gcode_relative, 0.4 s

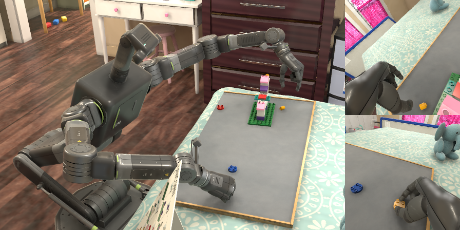R 658 -138 30, -14 48 -87, 96 28 1, 6, tips 16 31 124, 16 60 125, 6 45 63, -10 42 56, -22 41 51. L 651 500 131, 4 -15 -99, -96 26 -8, 36, tips 15 -11 125, 15 -82 125, 6 -43 74, -10 -40 66, -21 -39 59. Base. Camera 1181 -1218 1000, -48 73 -49, 85 52 -5

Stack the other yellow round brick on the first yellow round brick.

T1 G91 G1 X0.0 Y0.0 Z0.0 A0.0 B0.0 C0.0 S0.0
T2 G91 G1 X-13.9 Y0.7 Z-36.2 A-6.8 B4.2 C-1.7 S19.2
T2 M100 (thumb) -0.1 -5.1 0.1
T2 M100 (index) 0.0 6.9 0.1
